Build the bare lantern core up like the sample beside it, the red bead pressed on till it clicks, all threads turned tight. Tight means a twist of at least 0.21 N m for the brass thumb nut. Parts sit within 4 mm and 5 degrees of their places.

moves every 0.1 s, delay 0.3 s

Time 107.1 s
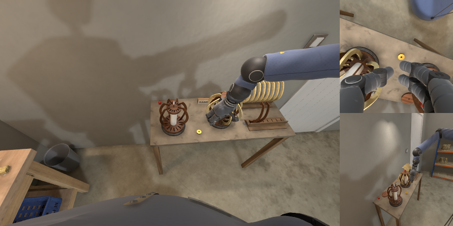C553 R565659365489598515408495462009t500483677i515515678m485515678e665528317 E508553

R562500504500488499500e527515451
R561500505500488499500e523515455
R561501505500489499500e518510461
R561501506501489499500e513506467
R561502507501489500500e510503472
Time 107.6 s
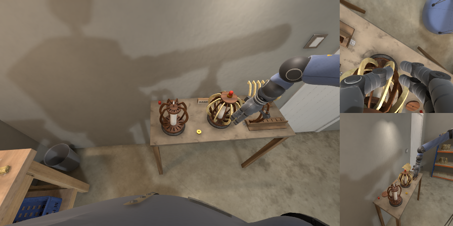C553 R598659367485598512418494444011t500483677i515516678m485516678e683532289 E508553

R560502508500489500500
R559503509500489499500
R554504510500489499500
R545506510500491499500
R533507512500494499500
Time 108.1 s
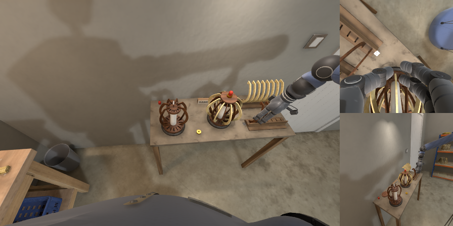C553 R630660371482598509431494428012t500483677i515517678m485516678e689535273 E508553

R519508512501496498500e498509509
R508506509e497511509
R501503503
R499499501
R499498499500500500500
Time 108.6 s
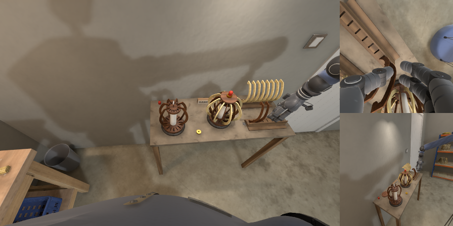C553 R651665377481598506442494419012t500483677i515517678m485516678e689538273 E508553

hold
hold
R497504504
R496509508500501500500
R496509511
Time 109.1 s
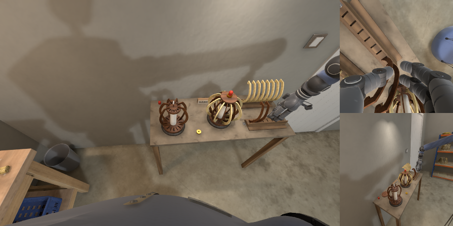C553 R652665378481598506442494418012t500483677i515517678m485516678e689539274 E508553

R498505511
R499502509
R500501506
R500499503
R500499501
